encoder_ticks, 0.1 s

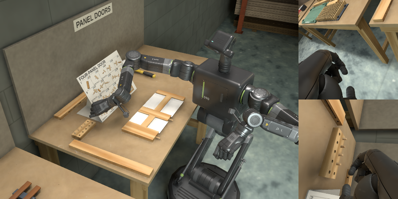R joints 106 64 -112 102 38 -83 41, 517 -489 83, -12 -68 -72, 98 -17 0, 10, tips 18 29 106, 18 65 108, 6 44 74, -10 40 66, -21 39 59. L joints 81 73 -58 131 78 -78 37, 400 248 155, 1 0 -100, -94 34 -1, 15, tips 17 -26 106, 17 -68 108, 6 -44 74, -10 -40 66, -22 -39 59. Torso joints 268. Base. Camera 1319 603 1100, -62 -54 -57, -66 75 1
3259,2778,772,3210,2482,1108,2513,10,18,29,106,18,65,108,6,44,74,-10,40,66,-21,39,59,2974,2882,1393,3537,2941,1160,2469,15,17,-26,106,17,-68,108,6,-44,74,-10,-40,66,-22,-39,59,268,0,0,2048

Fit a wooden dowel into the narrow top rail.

3246,2695,752,3093,2499,1051,2551,10,18,29,107,18,64,108,6,44,74,-10,41,66,-21,39,59,2975,2882,1394,3537,2943,1159,2468,15,17,-25,107,17,-68,107,6,-44,74,-10,-40,65,-22,-39,59,267,0,0,2048
